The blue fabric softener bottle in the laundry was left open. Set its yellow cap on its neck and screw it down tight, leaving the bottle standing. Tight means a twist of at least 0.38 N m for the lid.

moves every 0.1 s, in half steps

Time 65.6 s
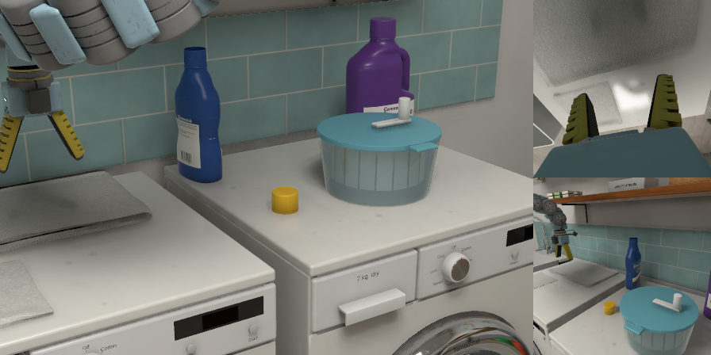C519 R410598546500600500586500551092e427531491

hold
B500497500
B500489500
B500478500
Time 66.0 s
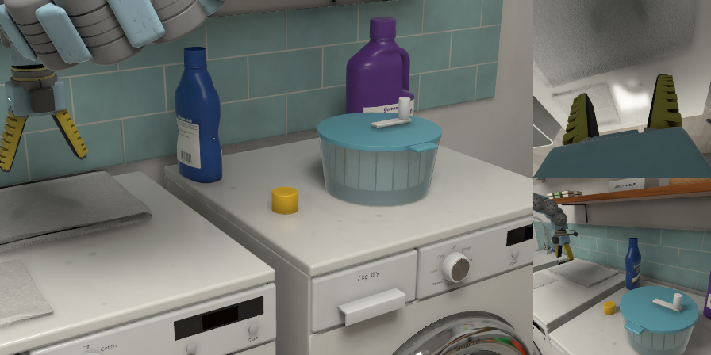C519 R412598547500600500586500551092e428530492

B500467500
B500457500
B500449500
B500443501
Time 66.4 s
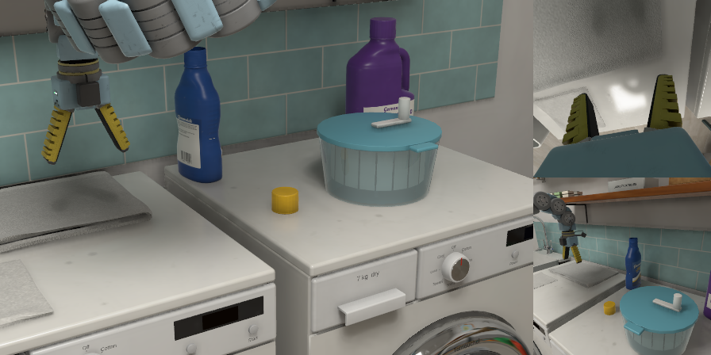C519 R429598557500600500586500551092e444531501

B500438501
B500435500
B499434500
B499436501
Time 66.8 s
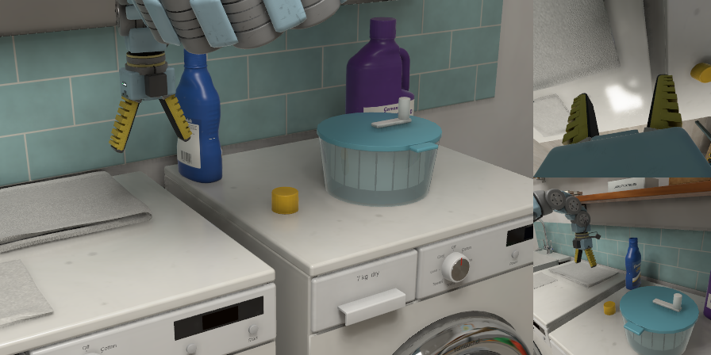C519 R454598572500600500586500551092e468531516

B500438501
B500442500
B500449500
B500457500
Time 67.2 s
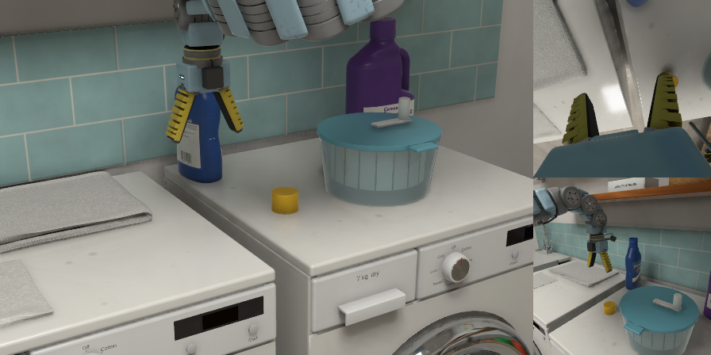C519 R475598584500600500586500551092e490531529

B500466500
B500476500
B500487500
hold
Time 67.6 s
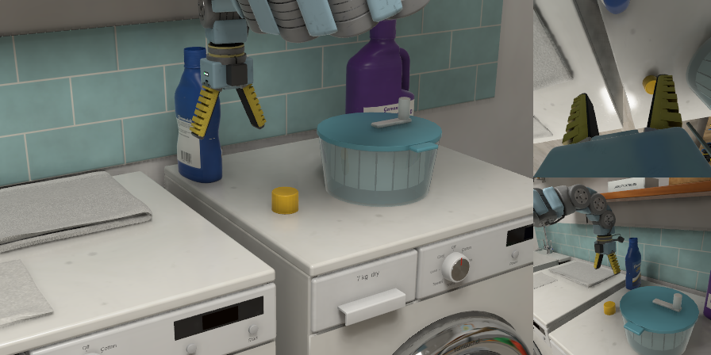C519 R483598589500600500586500551092e500530534

hold
hold
hold
hold
R498496509511500506500e513510484
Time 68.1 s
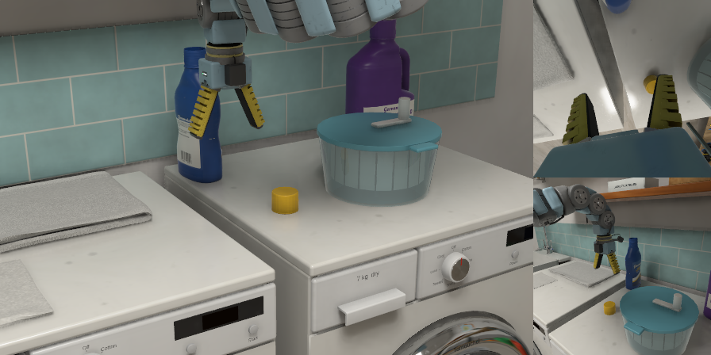C519 R482598589500600500586500551092e500530534

R496492517523500513500e525518466
R493488525535502520500e537522448
R490482535544502525500e550530438
R489478540550502527500e557528433
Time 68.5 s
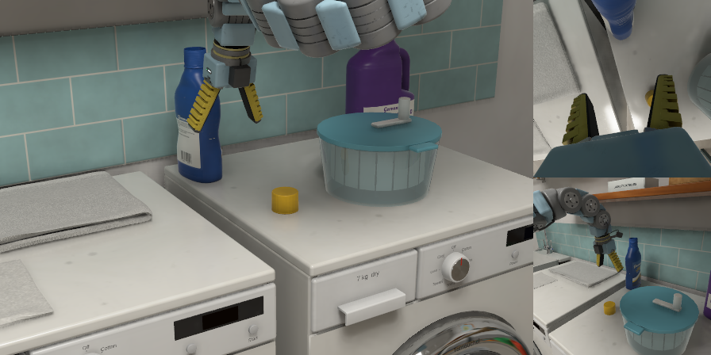C519 R481595594486596523586500551092e507535525

R490478541553502530500e557520430
R490476538553502530500e556522434
R491476536553502530500e560536445
R491476536550502527500e555540457
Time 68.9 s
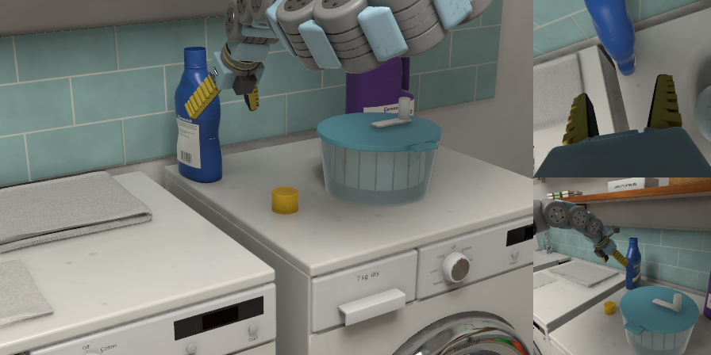C519 R479590603468576556587500549092e519541513

R492480529544502525500
R492484522535502520500
R497490513524502514500
R499494507514500509500
